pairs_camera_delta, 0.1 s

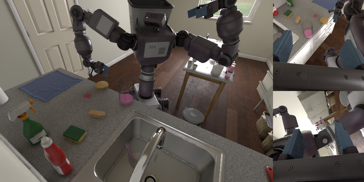R -241 -157 1088, 89 45 5, -32 56 76, 60. L 311 -419 713, -94 32 14, -4 -50 87, 94. Camera 1532, 4 -79 -61

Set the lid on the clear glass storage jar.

R: position x=+0 y=+6 z=+4 rotation rx=-2.9 ry=+8.2 rz=+3.1 | L: position x=+0 y=+0 z=+0
